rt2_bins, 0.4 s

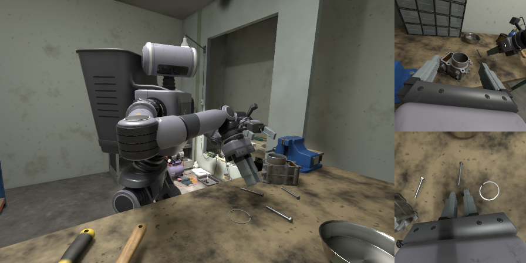R 432 -356 70, 48 -32 -82, -55 -83 0, 19. L 492 -72 152, 44 -86 -26, -89 -46 0, 94. Camera 361 -907 297, -17 97 -17, 98 18 3

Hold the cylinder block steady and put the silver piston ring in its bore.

0 107 93 112 127 125 89 203 143 101 110 128 128 128 0
